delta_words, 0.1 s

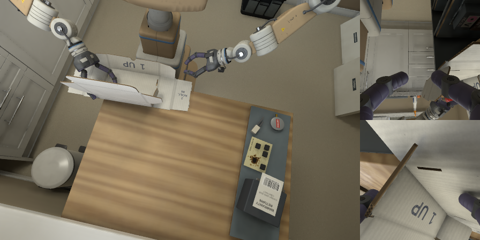R -275 681 327, 43 63 -65, 58 36 73, 93, tips 0 -55 146, 0 54 146. L 63 682 438, -80 59 8, -10 1 -100, 26, tips 0 21 146, 0 -22 147. Base. Camera 1547, 4 96 28, 100 -5 0

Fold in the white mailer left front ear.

R right 1 down 15 away 2 tipnear 1 tipleft 3 open 18t500504501i500521496 L left 32 down 2 away 19 tipnear 3 cw 7 tipright 3 open 1t500500500i500500500
